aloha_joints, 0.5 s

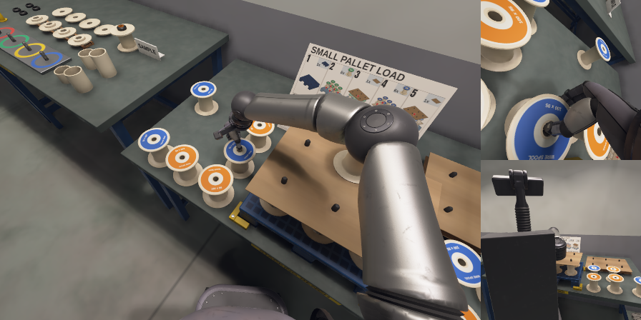R joints 103 10 57 73 -79 -47 30, 561 52 81, -23 -15 -96, 83 49 -27, 25, tips 12 8 104, 18 49 106, 4 43 106, -11 43 103. Torso joints 712. Base. Camera 123 4 633, 57 4 -82, 7 -100 0
[1.790, 0.172, 0.990, 1.267, -1.380, -0.814, 0.526, 0.32, 0.012, 0.008, 0.104, 0.018, 0.049, 0.106, 0.004, 0.043, 0.106, -0.011, 0.043, 0.103, 0.712, 0.000, 0.000, 0.000]

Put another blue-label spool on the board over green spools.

[1.827, 0.184, 1.005, 1.282, -1.355, -0.842, 0.514, 0.05, 0.014, 0.029, 0.102, 0.017, 0.036, 0.102, 0.004, 0.042, 0.104, -0.011, 0.040, 0.103, 0.712, 0.000, 0.000, 0.000]
